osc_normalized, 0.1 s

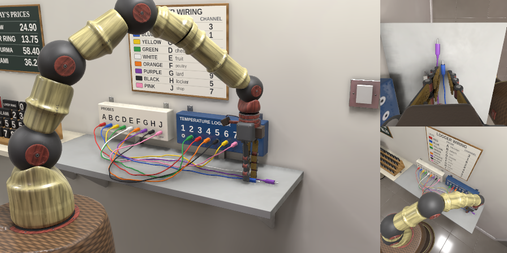R 536 -377 27, 0 0 -100, -100 -2 0, 22. Base. Camera -637 -837 549, 83 48 -28, 49 -87 -3

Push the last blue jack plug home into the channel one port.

[-0.002, 0.000, -0.004, 0.000, 0.000, 0.000, 0.67, 0.000, 0.000, 0.000]
